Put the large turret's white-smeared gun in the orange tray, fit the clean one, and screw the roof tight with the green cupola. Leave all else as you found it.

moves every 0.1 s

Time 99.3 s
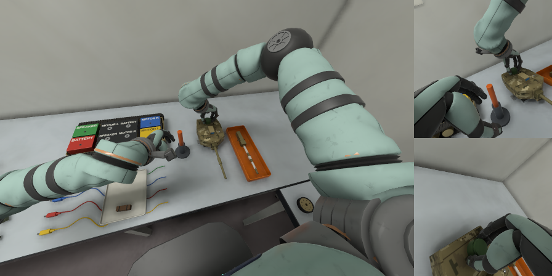C552 R507615370500600500587501549024t513518605i518556606m503555605e539527327 L477593315542589519527508404047t513490604i517431606m503431605e395576263 E478543

R500498498500523500500
R500498498500514499500e483502496
R499498498501506499500
hold
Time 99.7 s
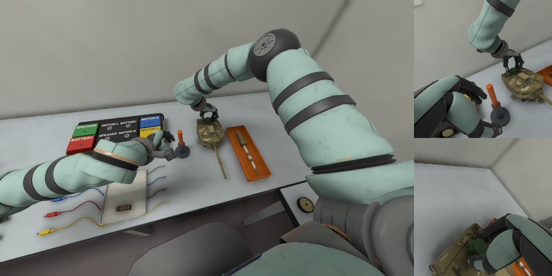C552 R507615370500600499594500533024t514519605i519556606m503555605e533527326 L477593315542589519527508404047t513490604i517431606m503431605e395576263 E478543

hold
R500498499500500500500
hold
hold
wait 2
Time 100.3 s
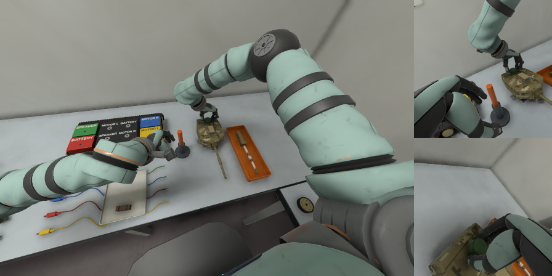C552 R507615370500600499594500533024t514519605i518556606m503555605e533527326 L477593315542589519527508404047t513490604i517431606m503431605e395576263 E478543

Re496499498
R500498498t501515496i499486496m500496499e491496496
R500498498501500500500t501513497i499488497e490496496
R500498499501496500500t500505499i499495499m500498500e493495496
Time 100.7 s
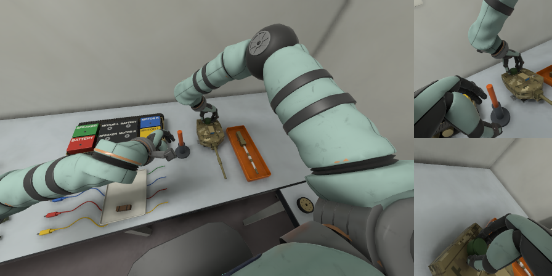C552 R507615370500600500594500534025t514519604i519557606m503555605e531525325 L477593315542589519527508404047t513490604i517431606m503431605e395576263 E478543

R500498499501491500500t500499500i499500500m500500499e498497499
R500499499500482500500t500499500i500501500m500501500
R500499499500471500500t500498500i500501500m500502500e521495504
R500499500500460501500t500498500i501501500m500502500
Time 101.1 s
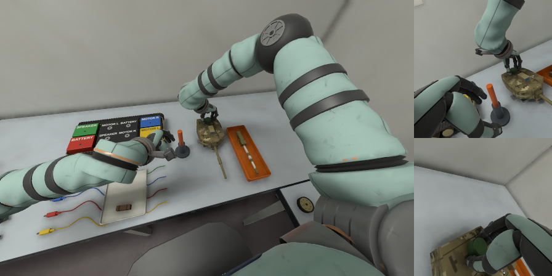C552 R507615370500600500576500565029t514517605i518559606m503557605e535522325 L477593315542589519527508404047t513490604i517431606m503431605e396575264 E478543

R500499500500452501500t500496500i501504500m500505500
R500499500500447500500t499495500i500507499m500508500
R500499499500446500500t499498500i499507499
R500498498500446501500i499506499m501504500
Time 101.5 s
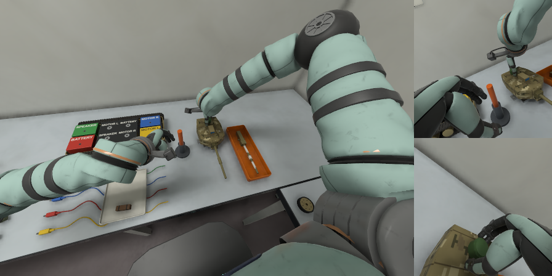C552 R506615370501600500506500600040t513513605i518566605m503564605e553520326 L477593315542589519527508404047t513490604i517431606m503431605e395575263 E478543

R501498499500446501500i500501500e545504497
R501498499500446501500i500499500
R500499498499447501500i500498500e510494496
R500499499500460501500
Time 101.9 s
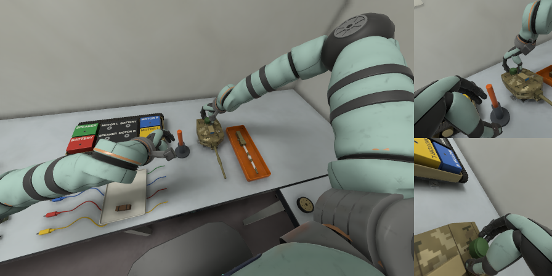C552 R506615369501600500433501574040t513513605i518566605m504565605e566520325 L476593315542589519527508404047t513490604i517431606m503431605e395576263 E478543

R500498500501478501500i500499500
R500498500500487500500
R499497500500489501500
R500497499500489501500
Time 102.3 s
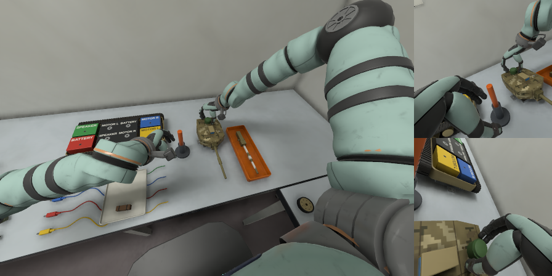C552 R506615370499600500418499558039t513513605i518565605m504565605e562516324 L477593315542589519527508404047t513490604i517431606m503431605e395576263 E478543

R501499498500489499500e498504502
R501499498499488499500
R501499498500488500500
R500499499501488500500
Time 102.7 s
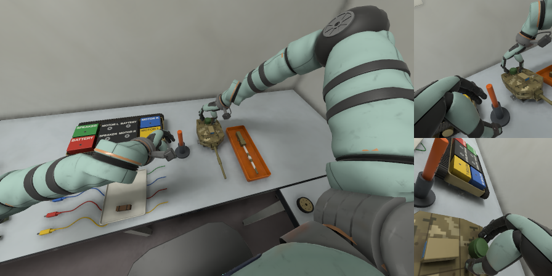C552 R506615370500600500409500542039t513513605i518565605m504565605e562518325 L476593315542589519527508404047t513490604i517431606m503431605e395576263 E478543

R499498499500479500500
R498498499500461500500e502524508 Le499500500
R498498499500449500500t499505500i500495500m500495500e504539511
R502499499500447500500e494544513
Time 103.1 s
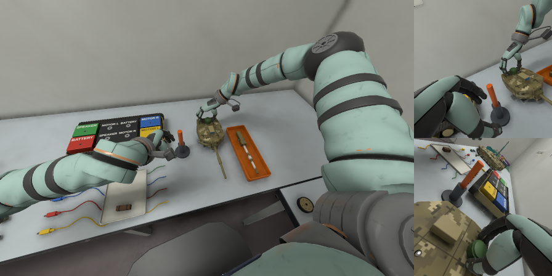C552 R506615370500600500402500482035t513515605i518563605m504563605e563527327 L477593315542589519527508404047t513490604i517431606m503431605e395575263 E478543

R503499499500452500500t499500500i500496500m500495500
R501498498500459500500t500498500i500496500m500495500
R499498497500469500500i500498500m500495500
R499498497500480500500t501503500i500499500m500499500
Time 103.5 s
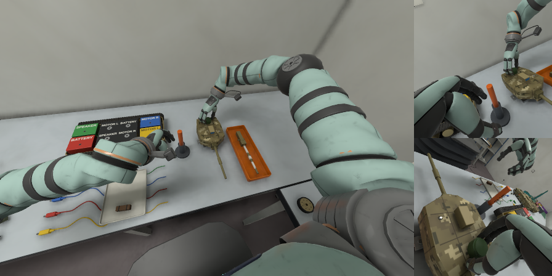C552 R507615369500600500426500433032t512514605i518559605m504557606e554538330 L477593315542589519527508404047t513490604i517431606m503431605e396575263 E478543

R500498497500492500500t501508499i500498500m500499499
R500498498500504500500t501513498i500494499m500498499
R500498498500515500500t501514497i500492498m500496498
R500498498500526500500
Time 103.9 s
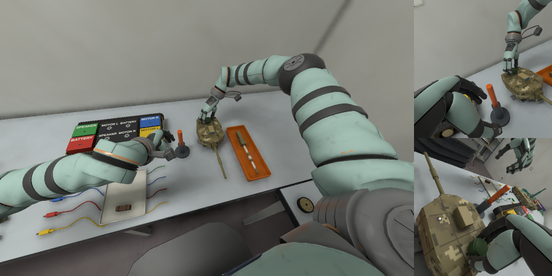C552 R506615369500600500419500442026t512519604i518558605m504557605e555537330 L477593315542589519527508404047t513490604i517431606m503431605e395575263 E478543

R500498498500537500500t502513497i499492498m500494498
R500498498500547500500t502515497i499492498
R500498499500552500500
R500498499500554500500t503515497m500495499
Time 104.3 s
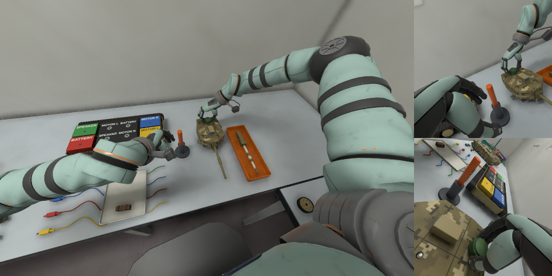C552 R506615370501600500400501509025t512519604i518557605m504557605e567528327 L477593315542589519527508404047t513490604i517431606m503431605e395575263 E478543

R499498499500546500500
R500498499500530501500
R500498498500519500500
R500498498500516500500
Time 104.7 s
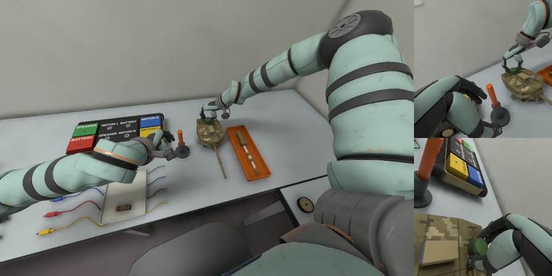C552 R506615370500600500412500548025t512520604i518558605m503557605e565519324 L477593315542589519527508404047t513490604i517431606m503431605e395575263 E478543

R499498498500515500500
R499498499501515500500
R500498499501515500500e491497500
R500498499500523499500e493498500
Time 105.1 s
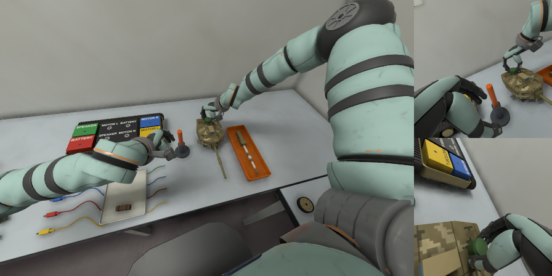C552 R506615370499600500429499571025t513519605i518558605m503557605e561515324 L477593315542589519527508404047t513490604i517431606m503431605e395575263 E478543

R499498500500539499500e495503502
R500498499500550500500e498514506
R500498499500554500500e496519508
R500498499500555500500e488525509
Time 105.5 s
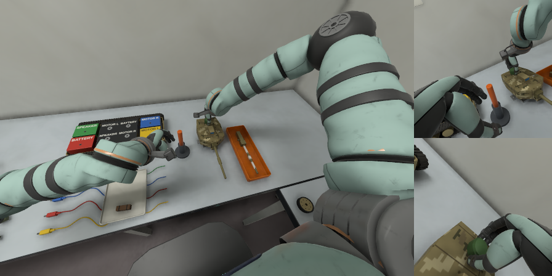C552 R506615370500600500496500600025t513519605i518558605m503556605e560520326 L477593315542589519527508404047t513490604i517431606m503431605e395576263 E478543

R500499499500554500500e478523509
R501499498500555500500
R501498498501555500500
R500498498501550500500
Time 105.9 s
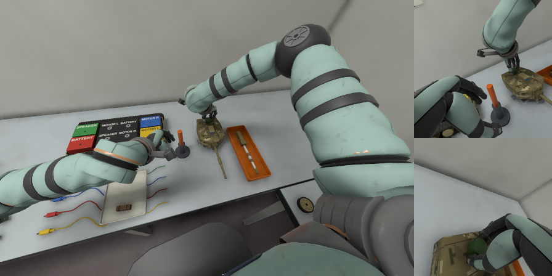C552 R507615370500600500571500571025t514519605i518558605m503556605e547525328 L477593315542589519527508404047t513490604i517431606m503431605e396576263 E478543

R500498499500542500500
R500499498500529499500
R501499498500514499500e480501496
Rt501514496e484495495
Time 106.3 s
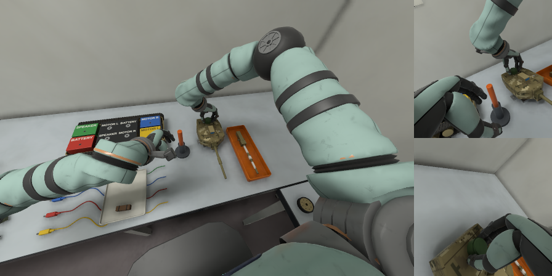C552 R507615369500600500591500541025t514519605i518558605m503556605e535526326 L477593315542589519527508404047t513490604i517431606m503431605e395575263 E478543

R500498499500503500500t500507498i500496499m500498499
R501498499500507500500t499500500i500501500m500501500e490504499
Rt500499500
R500498499501496500500t500499500i500502500m500502500
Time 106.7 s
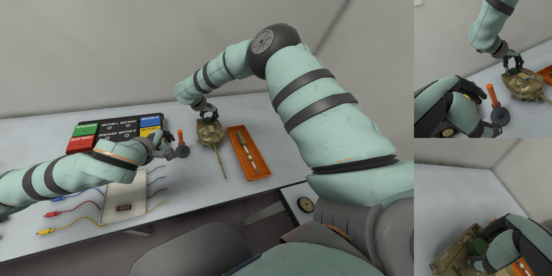C552 R507615369500600499594500535028t513518605i518559605m503557605e532525325 L477593315542589519527508404047t513490604i517431606m503431605e396575263 E478543

R500498499501484500500t501498500i500502500m500502500
R501498499500473500500t500497500i500503500m500503500
R501498499500462500500t500495500i500505500m500507500e523488501
R500499499500453501500t500497500m500506500
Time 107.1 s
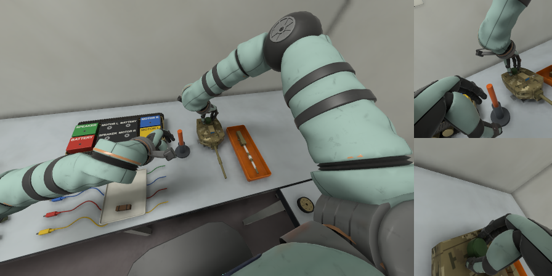C552 R507615370500600500573500569035t513515605i518563605m503561605e538521325 L477593315542589519527508404047t513490604i517431606m503431605e396575263 E478543

R500499499500448501500t500498500i500502500e540494503
R500499499500446500500
R500498499500446500500
R501499499500446501500e544507499
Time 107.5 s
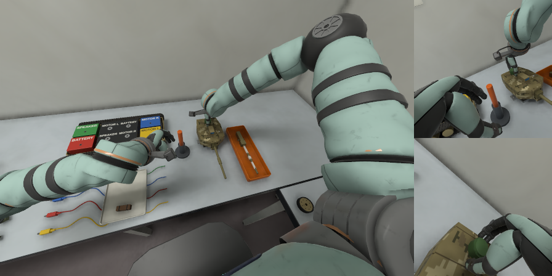C552 R506615370501600500490500600039t513513605i518565605m503565605e557521326 L477593315542589519527508404047t513490604i517431606m503431605e395576263 E478543

R500498499500446501500
R500499499499446500500
R501499500500457500500
R500498500500474501500
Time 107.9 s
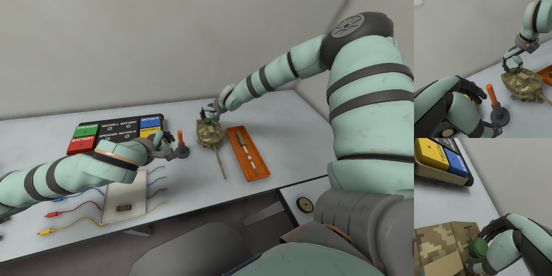C552 R506616370501600500428500569039t513513605i518565605m503565605e565519325 L476593316542589519527508404047t513490604i517431606m503431605e395576263 E478543

R499498500500485501500
R498497500501489501500
R500497499500489501500e492500501
R502499498499488500500
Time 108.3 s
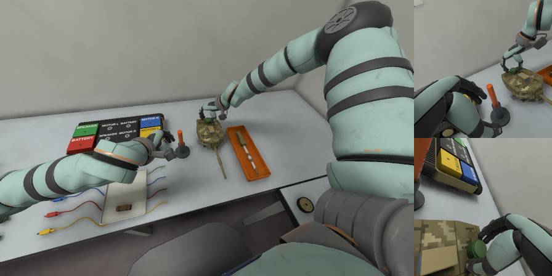C552 R506615370499600501417499556039t513513605i518565605m503565605e562516324 L477593315542589519527508404047t513490604i517431606m503431605e395576263 E478543

R502500498499488499500e499505502
R500498499500488499500
R500498498501488500500
R498498499501477501500
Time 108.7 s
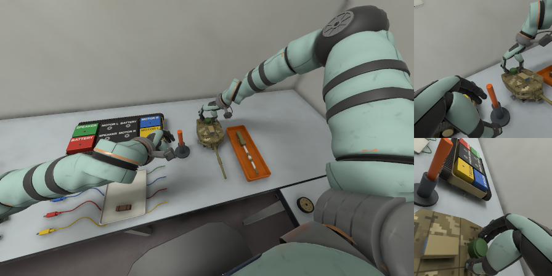C552 R506615369500600500406500535039t513513605i518565605m503565605e562518325 L477593315542589519527508404047t513490604i517431606m503431605e395576263 E478543

R498498499500459501500t500502500m500499500e503526509 Le500499500
R499498498500449500500t500506500i500495500m500495500e503538511
R502499499500447499500e493542511
R503499499500452499500t499500500i500495500m500495500
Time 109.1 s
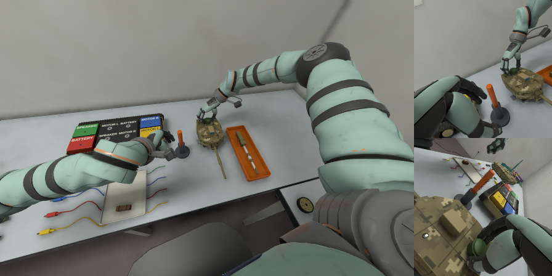C552 R506615370500600500408500462031t513517605i518561605m503561605e562531328 L476593315542589519527508404047t513490604i517431606m503431605e395575263 E478543

R501499498500460500500i500496500m500495500
R499498497500471500500i499500500m500495500
R499498497500482500500t500502500i500499500m500500499
R500498497500490500500t501507499i500497499m500500499
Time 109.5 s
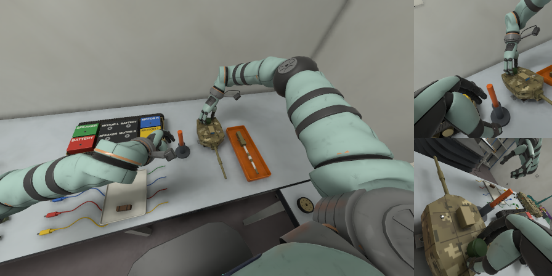C552 R507615370500600500429500429030t513516605i518560605m503558605e553539330 L477593315542589519527508404047t513490604i517431606m503431605e396575263 E478543

Rt501513498i500493499m500498499
Rt501514497i500492498m500496499
Rt500510498i500495499
R499498498t500510498i500494499
hold
R499498498500501500500t500511497m501496499
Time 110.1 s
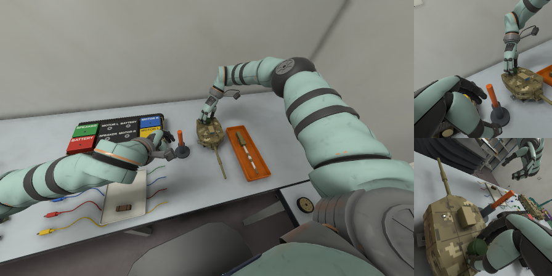C552 R506615370500600500430500428026t513519604i518557605m503557605e551540330 L477593315542589519527508404047t513490604i517431606m503431605e395576263 E478543

R500498498500505500500t501512497i499493498
R500498498500512500500t501514497
R499498498500522500500i499493498
R500498499500532500500m500495499
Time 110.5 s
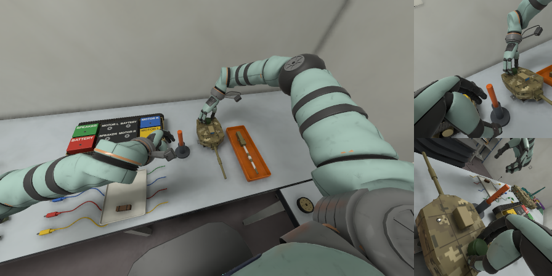C552 R506615369500600500418500443026t513519604i518557605m504557605e557537330 L477593315542589519527508404047t513490604i517431606m503431605e395576263 E478543

R500498499500542500500i500493498
R500498499500550500500
R499499499500554500500t501515496i500492498e514471491
R499499499500550500500
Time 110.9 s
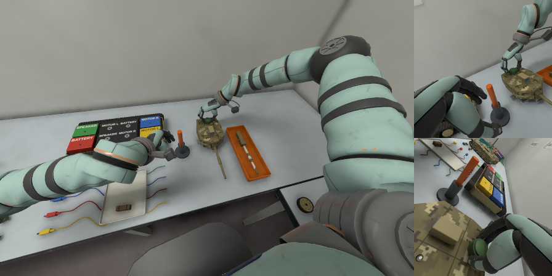C552 R506615369500600500401500512025t512519604i518557605m504557605e567526326 L476593315542589519527508404047t513490604i517431606m503431605e395575263 E478543

R500498499500536500500t502515496
R500498499501521500500
R500498499501515499500
R500498499500514499500
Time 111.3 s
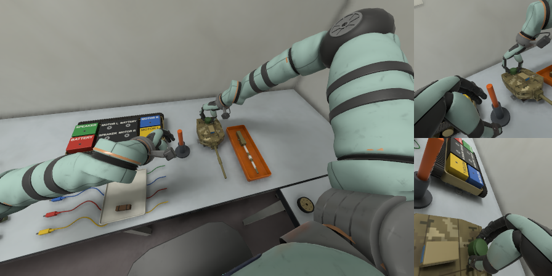C552 R506615369500600500412500548025t512520604i518557605m504558605e564518324 L477593315542589519527508404047t513490604i517431606m503431605e395575263 E478543

R500498499500513500500
R500498500500513501500
R500498499500514500500t503514497i499492498m500494498
R500498499500522499500e494498500
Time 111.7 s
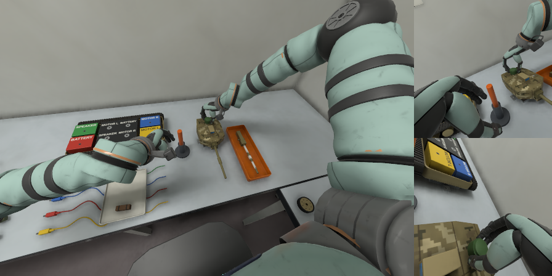C552 R506615370499600500426499568025t512520604i518557605m504558605e560515323 L477593315542589519527508404047t513490604i517431606m503431605e395575263 E478543

R500498500500538499500
R501499500500550499500e497511505
R501499499500554500500e498522509
R501499499500554500500e490525510 Le500500499
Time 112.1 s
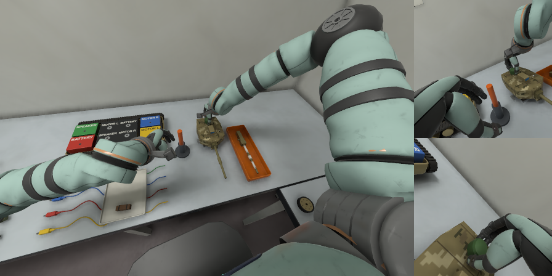C552 R507615370500600500486500599025t514519605i518557605m503557605e560519326 L477593315542589519527508404047t513490604i517431606m503431605e395575264 E478543

R501499499500554499500e475522509
R501499498500554500500
R501499498500554500500
R501499498500550499500
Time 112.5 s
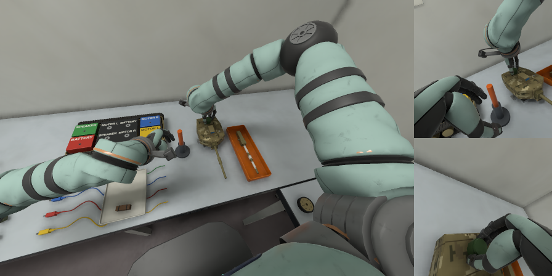C552 R507615370499600499555501583025t514519605i518557605m503557605e546524327 L477593315542589519527508404047t513490604i517431605m503431605e395575263 E478543

R501498498500542499500
R501498498500530500500e473507497
R501499498500514500500e476498494
Re479492492
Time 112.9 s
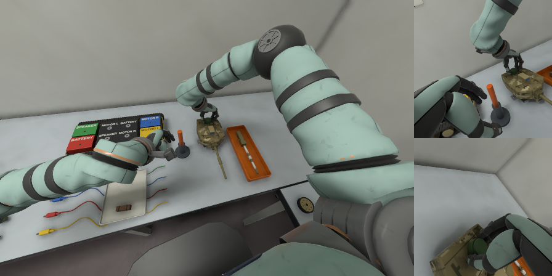C552 R507615369500600500591501541025t514519605i518557605m503557605e534525325 L477593315542589519527508404047t513490604i517431606m503431605e396575263 E478543

Rt500513497i499493498m500496498e482492492
R500498498500503500500t500506499i500497499m500498499
R500498498500508500500t499500500i500501500m500501500e497507501
R501499498500504500500t500498500e505509504
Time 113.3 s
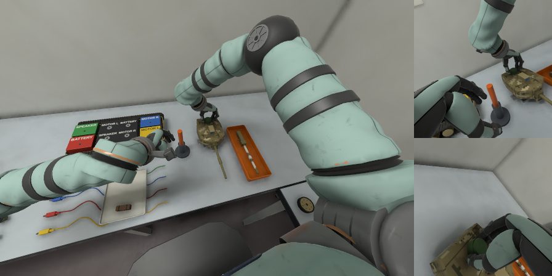C552 R507615369500600500593500536027t514519605i519559605m503558605e529523323 L477593315542589519527508404047t513490604i517431606m503431605e396575263 E478543

R501499499500494500500t500498500i500501500m500501500e508505504
R501498499500483500500t500498500i500502500m500502500
R501499499500472500500t500496500i500504500m500504500
R501499499500461500500t499495500i500505500m500506500e533496506
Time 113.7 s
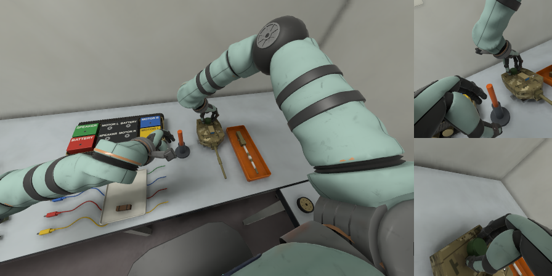C552 R507615370500600500586500551031t514517605i519561605m503559605e534522325 L477593315542589519527508404047t513490604i517431606m503431605e395576263 E478543

R500498500500452500500t499497500i499504500
R500498500500447501500
R500498499500446501500t499500500e546498501
R500498498500446501500
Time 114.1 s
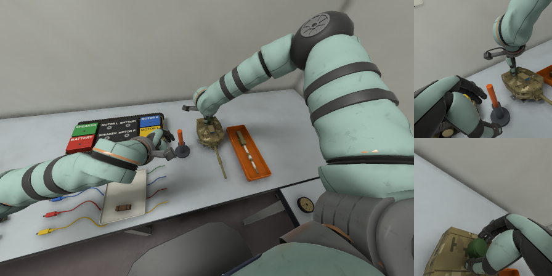C552 R506615370500600499519500598039t513513605i518565605m503565605e554520326 L477593315542589519527508404047t513490604i517431606m503431605e395575263 E478543

R500499498500446501500
R501499499500446501500e533504496
R501499499500446500500
R500498500500458501500
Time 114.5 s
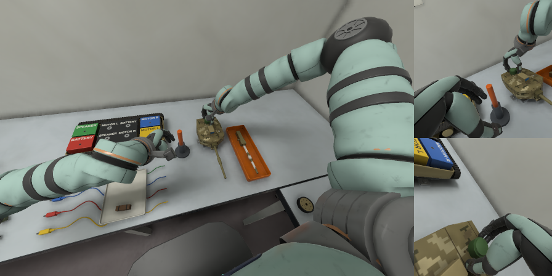C552 R506615369501600500440501580039t513513605i517565605m503565605e567520325 L476593315542589519527508404047t513490604i517431606m503431605e395575263 E478543

R499498500500477501500
R499498499500487500500
R499497499501490501500
R500497500501490501500
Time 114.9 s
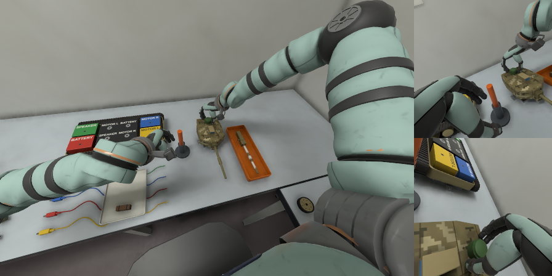C552 R506615370500600500421500561039t513513605i517565605m503565605e563516324 L477593315542589519527508404047t513490604i517431606m503431605e396575263 E478543

R501499498500490500500
R501499498499490499500e498504502
R501499499499490499500
R501499499500489499500
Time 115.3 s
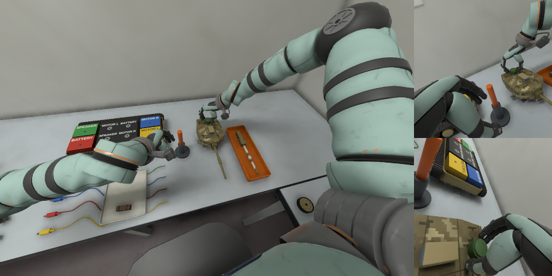C552 R506615370500600500412500548039t513513605i517565605m503565605e561517324 L477593315542589519527508404047t513490604i517431605m503431605e395576263 E478543

R500499499500489500500
R499498499500479500500e501513505
R498498498500462501500e505525508 Le500501500
R499498498500450501500t500506500i500495500m500495500e504538511
